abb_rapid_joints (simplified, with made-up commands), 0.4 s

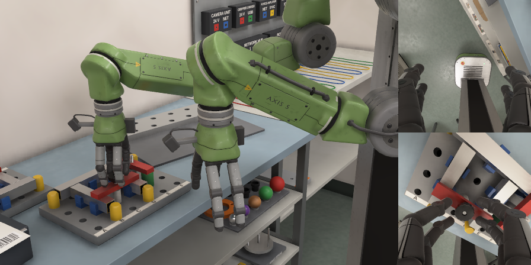R joints -4 -8 69 44 131 133 -118, 524 -170 91, -1 0 -100, -30 -95 0, 38, tips 19 -27 147, 18 27 147, -18 27 147, -18 -26 146. L joints -17 -48 90 74 111 158 -142, 373 109 154, 0 0 -100, 0 -100 0, 126, tips 18 74 147, 18 -74 147, -18 -74 147, -18 74 147. Torso joints 780. Base. Camera 603 868 606, -24 -90 -38, -96 26 -2
T_ROB_R: MoveAbsJ [-3.6,-8.1,69.4,43.6,130.9,133.1,-118.0], v10, fine, tool0;
T_ROB_R: g_MoveTo 37.7;
T_ROB_R: Set_thumb [18.7,-27.0,146.8];
T_ROB_R: Set_index [18.4,26.7,146.7];
T_ROB_R: Set_middle [-18.4,26.5,146.7];
T_ROB_R: Set_ring [-18.4,-26.4,146.3];
T_ROB_L: MoveAbsJ [-16.8,-47.7,89.9,74.2,111.2,158.0,-142.0], v10, fine, tool0;
T_ROB_L: g_MoveTo 126.1;
T_ROB_L: Set_thumb [18.4,74.0,146.6];
T_ROB_L: Set_index [18.4,-74.1,146.5];
T_ROB_L: Set_middle [-18.4,-74.1,146.5];
T_ROB_L: Set_ring [-18.4,74.1,146.5];
Set_torso [780.0];
Set_base [0.0,0.0,0.0];

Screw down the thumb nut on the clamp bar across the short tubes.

T_ROB_R: MoveAbsJ [-3.6,-8.1,69.3,43.6,130.9,133.2,-117.8], v10, fine, tool0;
T_ROB_R: g_MoveTo 14.3;
T_ROB_R: Set_thumb [18.8,-16.8,146.3];
T_ROB_R: Set_index [18.4,17.1,146.2];
T_ROB_R: Set_middle [-18.4,17.0,146.3];
T_ROB_R: Set_ring [-18.4,-17.8,146.3];
